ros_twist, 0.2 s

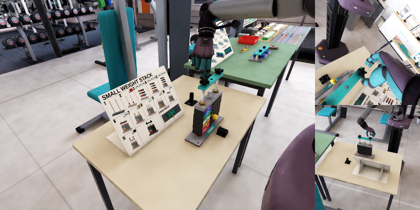R 518 -185 335, 0 0 -100, -53 84 0, 42, tips 15 19 124, 24 75 125, 6 75 125, -10 40 66, -22 39 60. Base. Camera 127 374 640, 65 -51 -56, -64 -76 -5

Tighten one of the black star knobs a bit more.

twist: {linear: {x: -0.002, y: 0.000, z: -0.012}, angular: {x: 0.00, y: 0.00, z: 0.07}}
gripper: {position: 0.042}
thumb: {thumb_x: 0.000, thumb_y: 0.000, thumb_z: 0.000}
index: {index_x: 0.000, index_y: 0.000, index_z: 0.000}
middle: {middle_x: 0.000, middle_y: 0.000, middle_z: 0.000}
ring: {ring_x: 0.000, ring_y: 0.000, ring_z: 0.000}
little: {little_x: 0.000, little_y: 0.000, little_z: 0.000}
cmd_vel: {linear: {x: 0.000, y: 0.000}, angular: {z: 0.00}}
